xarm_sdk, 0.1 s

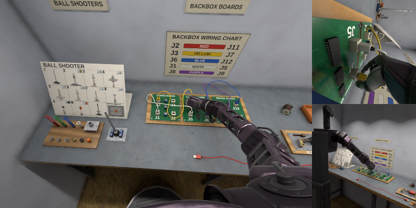R 580 -310 870, 82 -16 -55, 21 98 3, 13, tips 14 22 105, 15 59 106, 6 37 55, -9 35 49, -19 35 44. Base. Camera 123 -17 1526, 58 -11 -81, -19 -98 0
arm.set_servo_cartesian([580.3, -310.2, 869.8, 177.0, 56.5, 165.6])
arm.set_gripper_position(138)
arm.move_thumb(14.1, 22.0, 104.8)
arm.move_index(14.5, 58.6, 105.7)
arm.move_middle(5.5, 36.8, 55.4)
arm.move_ring(-8.8, 35.1, 48.7)
arm.move_little(-18.7, 34.7, 44.4)
base.move(0.0, 0.0, 0.0)

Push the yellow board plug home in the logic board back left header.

arm.set_servo_cartesian([580.2, -310.1, 870.0, 176.9, 56.5, 165.6])
arm.set_gripper_position(142)
arm.move_thumb(12.4, 21.2, 104.7)
arm.move_index(12.9, 57.0, 105.6)
arm.move_middle(5.5, 36.8, 60.4)
arm.move_ring(-8.8, 34.1, 53.7)
arm.move_little(-17.6, 33.3, 47.4)
base.move(0.0, 0.1, 0.0)
